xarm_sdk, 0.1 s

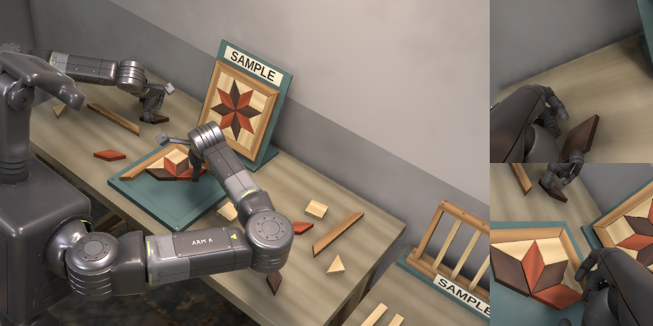R 519 -56 45, -3 4 -100, 75 66 0, 33, tips 15 13 109, 16 80 110, 6 44 72, -10 41 63, -22 40 57. L 628 203 24, 1 -3 -100, -92 -38 0, 24, tips 16 -20 107, 16 -74 108, 6 -44 74, -10 -40 66, -22 -39 60. Base. Camera -311 -770 1074, 62 41 -67, 63 -77 10
right.set_servo_cartesian([519.4, -56.5, 44.6, -179.9, -2.9, 131.0])
right.set_gripper_position(296)
right.move_thumb(15.2, 13.2, 109.2)
right.move_index(15.9, 79.7, 110.2)
right.move_middle(6.1, 43.5, 72.2)
right.move_ring(-9.7, 41.3, 62.9)
right.move_little(-21.6, 39.6, 57.2)
left.set_servo_cartesian([628.3, 202.7, 23.8, 179.9, -1.9, -67.4])
left.set_gripper_position(216)
left.move_thumb(16.4, -19.6, 106.9)
left.move_index(16.3, -74.5, 107.6)
left.move_middle(6.4, -43.6, 74.0)
left.move_ring(-10.0, -39.9, 65.5)
left.move_little(-21.7, -38.8, 59.8)
base.move(0.0, 0.0, 0.0)

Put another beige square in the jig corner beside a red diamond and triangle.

right.set_servo_cartesian([515.3, -79.7, 47.5, -179.9, -2.9, 124.5])
right.set_gripper_position(298)
right.move_thumb(15.1, 13.1, 109.1)
right.move_index(15.8, 79.9, 110.2)
right.move_middle(6.1, 43.3, 73.8)
right.move_ring(-9.7, 41.2, 64.2)
right.move_little(-21.5, 39.5, 58.6)
left.set_servo_cartesian([628.3, 202.7, 23.7, 179.9, -1.9, -67.4])
left.set_gripper_position(213)
left.move_thumb(16.4, -19.7, 106.9)
left.move_index(16.2, -74.0, 107.6)
left.move_middle(6.4, -43.5, 73.5)
left.move_ring(-10.0, -39.7, 65.3)
left.move_little(-21.5, -39.2, 59.6)
base.move(-0.1, 0.0, 0.0)
